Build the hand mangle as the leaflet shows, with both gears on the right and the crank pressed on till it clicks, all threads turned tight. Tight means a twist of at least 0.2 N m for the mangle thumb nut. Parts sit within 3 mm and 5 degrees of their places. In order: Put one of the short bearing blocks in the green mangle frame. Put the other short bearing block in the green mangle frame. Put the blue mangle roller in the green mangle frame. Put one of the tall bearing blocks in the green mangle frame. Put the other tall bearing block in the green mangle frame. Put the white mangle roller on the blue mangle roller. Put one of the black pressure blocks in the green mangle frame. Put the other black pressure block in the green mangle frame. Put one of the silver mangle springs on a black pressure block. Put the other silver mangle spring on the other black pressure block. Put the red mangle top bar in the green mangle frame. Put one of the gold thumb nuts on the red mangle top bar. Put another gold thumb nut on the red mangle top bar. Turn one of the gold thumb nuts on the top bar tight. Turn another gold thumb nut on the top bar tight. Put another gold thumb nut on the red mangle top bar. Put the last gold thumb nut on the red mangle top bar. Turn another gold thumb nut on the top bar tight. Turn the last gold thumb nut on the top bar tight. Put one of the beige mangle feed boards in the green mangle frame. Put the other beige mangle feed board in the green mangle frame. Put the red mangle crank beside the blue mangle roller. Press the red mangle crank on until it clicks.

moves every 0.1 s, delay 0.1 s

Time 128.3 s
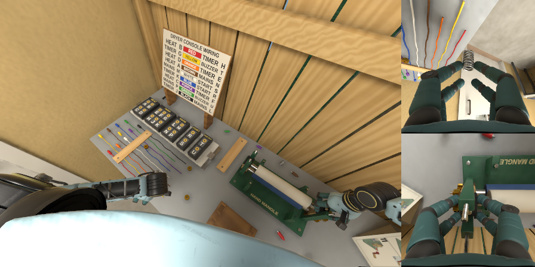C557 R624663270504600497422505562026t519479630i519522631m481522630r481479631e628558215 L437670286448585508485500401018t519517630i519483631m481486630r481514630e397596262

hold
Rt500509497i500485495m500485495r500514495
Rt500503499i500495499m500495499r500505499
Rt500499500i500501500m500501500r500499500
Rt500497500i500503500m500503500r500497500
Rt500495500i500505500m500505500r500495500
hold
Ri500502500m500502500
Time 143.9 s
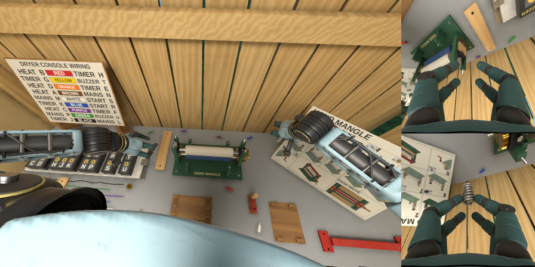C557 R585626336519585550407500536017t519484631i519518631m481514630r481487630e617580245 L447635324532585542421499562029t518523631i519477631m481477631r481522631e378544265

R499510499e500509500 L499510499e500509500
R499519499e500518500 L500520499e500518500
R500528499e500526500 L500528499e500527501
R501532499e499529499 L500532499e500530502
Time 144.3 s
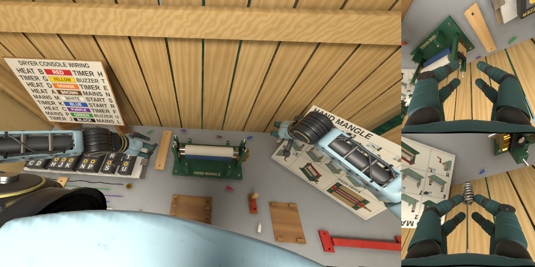C557 R585626336519585550407500536017t519484631i519518631m481514630r481487630e617582245 L447636324532585542421499562029t518523631i519477631m481477631r481522631e379546265

R501531499e499527499 L500530499e500528501
R500527499e500525500 L500527499e500525501
R500523499e501524501 L500523499e500523499
R500517499e501522501 L500517499e500520497
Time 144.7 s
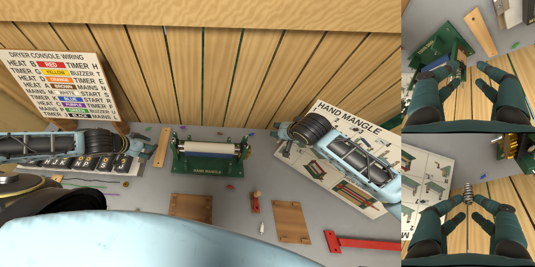C557 R585628336519585550407500536017t519484631i519518631m481514630r481487630e617582245 L447637324532585542421499562029t518523631i519477631m481477631r481522631e379546266

hold
hold
hold
L500502499
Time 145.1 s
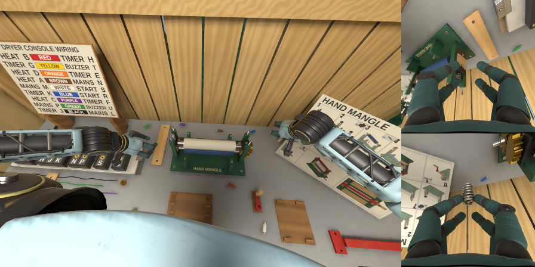C557 R585626336519585550407500536017t519484631i519518631m481514630r481487630e617580245 L447635324532585542421499562029t518523631i519477631m481477631r481522631e378544265

hold
hold
R481498500500495500500
R461495501500489500500
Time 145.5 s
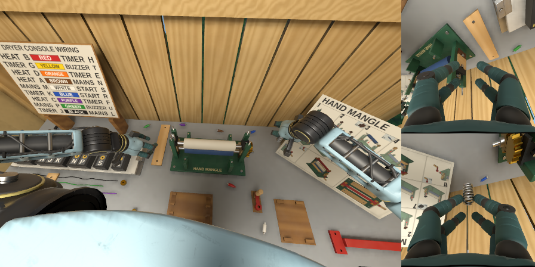C557 R585626336519585550407500536017t519484631i519518631m481514630r481487630e617581245 L447635324532585542421499562029t518523631i519477631m481477631r481522631e378545265

R440492502500483500500
R432492503500481500500
R433498503500482500500
R443508502500484500500
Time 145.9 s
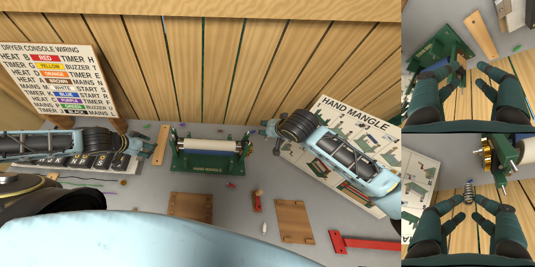C557 R565623337509585552402500518017t519484631i519518631m481514630r481487630e610585254 L447635324532585542421499562029t518523631i519477631m481477631r481522631e379545265

R463522501500489500500
R482531499
R495526498
R499514498
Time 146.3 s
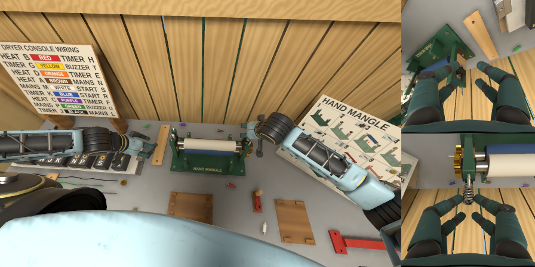C557 R552630337504585553400501506017t519484631i519518631m481514630r481487630e606589256 L447635324532585542421499562029t518523631i519477631m481477631r481522631e379545265

hold
hold
hold
hold
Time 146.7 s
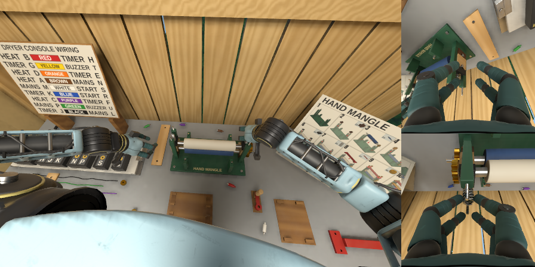C557 R552632337503585553400500506017t519484631i519518631m481514630r481487630e606589255 L447635324532585542421499562029t518523631i519477631m481477631r481522631e379545265

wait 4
R501501499
R502502500500500502500
R503504500500500504500
R502506500
R501507499
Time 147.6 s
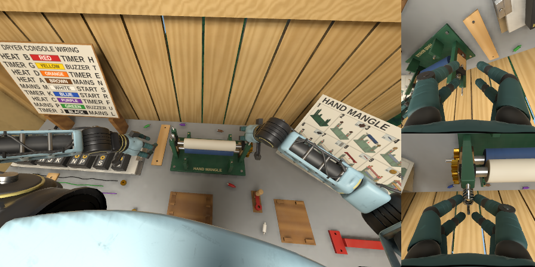C557 R552633337500585553400497506017t519484631i519518631m481514630r481487630e606589254 L447635324532585542421499562029t518523631i519477631m481477631r481522631e379545265

R501507499
R500507499
R500507499
R500507499
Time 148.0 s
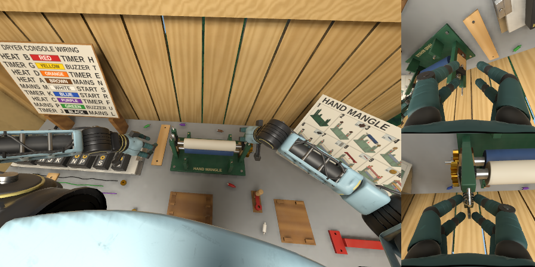C557 R552635337500585553400497506017t519484631i519518631m481514630r481487630e606589254 L447635324532585542421499562029t518523631i519477631m481477631r481522631e379545265

R501507499
R501506499
R500505499
hold
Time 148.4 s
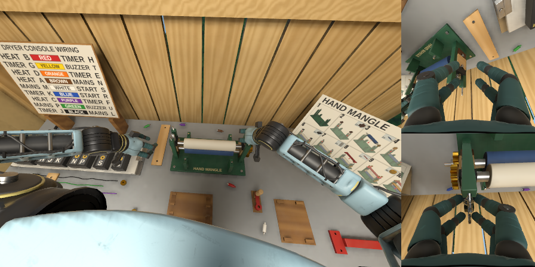C557 R553637337500585553400497506017t519484631i519518631m481514630r481487630e606590254 L447635324532585542421499562029t518523631i519477631m481477631r481522631e379545265

R500501499
hold
hold
hold
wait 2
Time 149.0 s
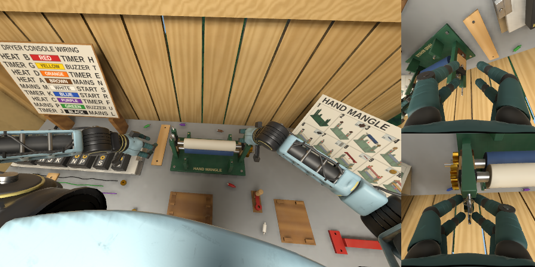C557 R553637337500585553400497506017t519484631i519518631m481514630r481487630e606590254 L447635324532585542421499562029t518523631i519477631m481477631r481522631e379545265

Rt500502500i500495498
Rt500501500i500497499
Rt500499500i500501500
Rt500498500i500503500m500503500r500497500
Rt500496500i500505500m500505500r500495500
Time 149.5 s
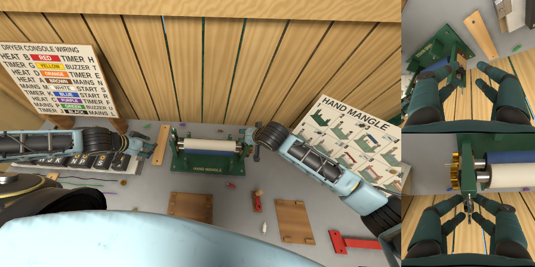C557 R553637337500585553400497506019t519483631i519518631m481514630r481487630e606590254 L447635324532585542421499562029t518523631i519477631m481477631r481522631e379545265

Rt500494500i500505500m500507501r500492501
Rm500506501r500493501
Rr500494501
R500500499
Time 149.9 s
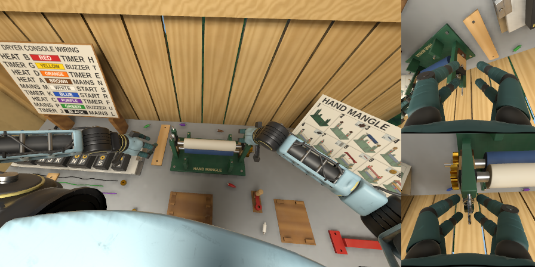C557 R553637337500585553400497506029t519477631i519523631m481521631r481480630e606590254 L447635324532585542421499562029t518523631i519477631m481477631r481522631e379545265

R500490492m500502500
R499475480500501501500t500499500m500502500r500498500
R498468460499505501500t500493500i500507500m500508500r500492500
R496474440496511501500
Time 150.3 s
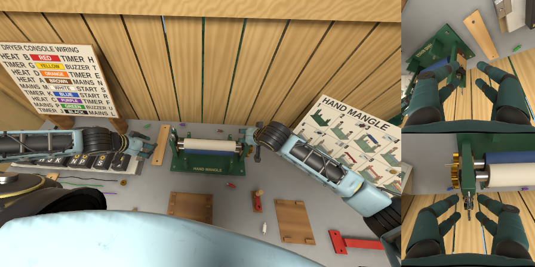C557 R552632333500585553400496506031t519476631i519524631m481523631r481477631e609588251 L447635324532585542421499562029t518523631i519477631m481477631r481522631e379545265

R500486427494517501500
R506498421492522502500
R521508426491524502500i500501500
R537515434491525503500
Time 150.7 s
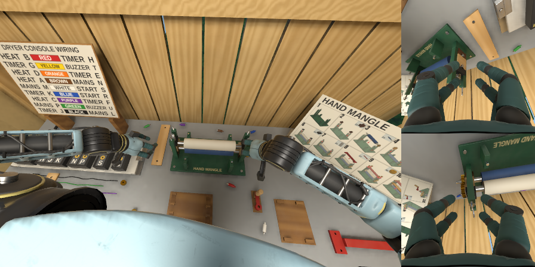C557 R554627310508588547404495526044t519470631i519530631m481529631r481470631e614588241 L447635324532585542421499562029t518523631i519477631m481477631r481522631e379545265

R553520445491525504500
R563523454492524504500
R569525460492523504500
R570525462492522504500
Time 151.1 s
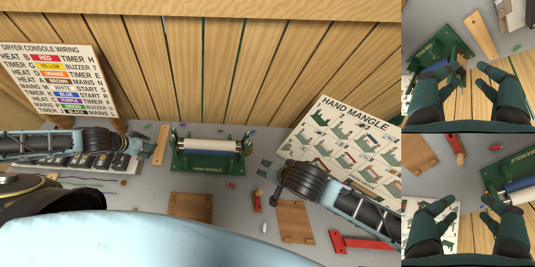C557 R572634291516593534415495553044t519470631i519530631m481530631r481470631e624575223 L447635324532585542421499562029t518523631i519477631m481477631r481522631e378545265

R570524463493522505500
R570524464493522505500
R570524464493522505500
R571524464494522505500
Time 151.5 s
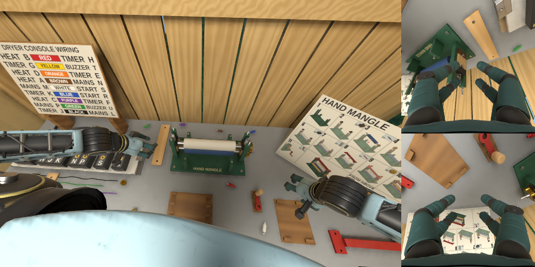C557 R596642279517596522432496574044t519470631i519530631m481530631r481470631e628552213 L447635324532585542421499562029t518523631i519477631m481477631r481522631e378545265

R571524464495522505500
R571524463496522506500
R570524463496521507500
R570524463497521507500
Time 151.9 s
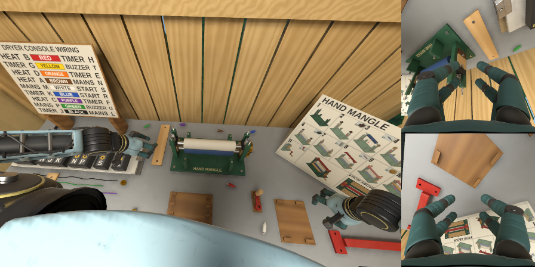C557 R621651266515598511454497589044t519470631i519530631m481530631r481470631e627540210 L447635324532585542421499562029t518523631i519477631m481477631r481522631e378545265

R570523464497521507500
R570524464497522507500
R570524464497522507500
R570524464497522507500
